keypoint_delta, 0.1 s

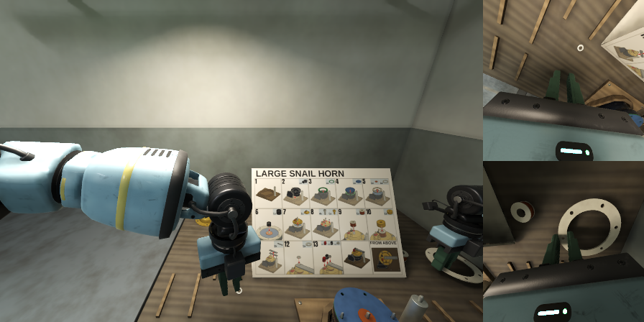R 558 434 351, 0 100 0, 98 0 19, 16. L -24 365 247, 0 100 -1, 94 0 34, 15. Base. Camera 465, 0 34 94, 100 0 0

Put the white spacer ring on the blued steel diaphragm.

R489446501507500502493500498 L500500500
